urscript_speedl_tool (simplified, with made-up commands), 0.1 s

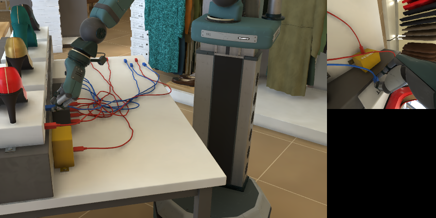R -303 464 1058, -69 71 14, 21 38 -90, 7, tips 13 31 124, 15 62 126, 7 45 64. Base. Camera 628, 1 41 91, 100 -2 0

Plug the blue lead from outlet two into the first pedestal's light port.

speedl(in_tool([0.028, -0.080, -0.140, -0.04, -0.05, 0.10]), a=5)
rq_move(224)
set_thumb([0.010, 0.015, 0.008])
set_index([0.006, -0.012, 0.005])
set_middle([0.000, -0.010, 0.005])
set_base([0.000, 0.000, 0.00])
